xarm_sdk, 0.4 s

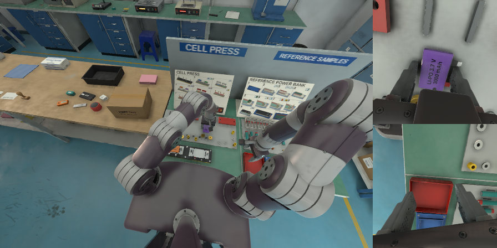R 280 -286 990, 0 0 -100, 97 26 0, 67. L 492 -62 842, 1 0 -100, -2 -100 0, 57. Base. Camera 10 10 1641, 52 9 -85, 16 -99 0
right.set_servo_cartesian([280.0, -286.1, 990.3, 179.8, 0.3, 105.0])
right.set_gripper_position(609)
left.set_servo_cartesian([491.5, -61.5, 841.5, 179.8, -0.4, -1.2])
left.set_gripper_position(518)
base.move(0.0, 0.0, 0.0)

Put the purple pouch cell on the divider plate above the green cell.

right.set_servo_cartesian([280.1, -286.3, 990.2, 179.8, 0.3, 105.0])
left.set_servo_cartesian([491.5, -61.3, 841.5, 179.4, -0.4, -1.7])
left.set_gripper_position(391)
base.move(-0.1, 0.1, 0.0)
